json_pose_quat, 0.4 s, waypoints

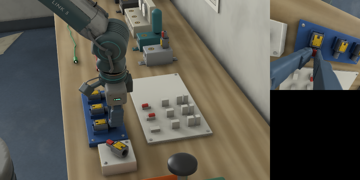R 445 87 40, -5 20 -98, -17 96 20, 9. Base. Camera 525 -846 681, -2 86 -51, 100 0 -5
{"arm": {"position": [0.445, 0.087, 0.040], "rotation": [0.014, 0.086, -0.991, -0.101], "gripper": 0.009}, "base": [0.000, 0.000, 0.000]}

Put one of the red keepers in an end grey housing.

{"arm": {"position": [0.445, 0.086, 0.038], "gripper": 0.007}}
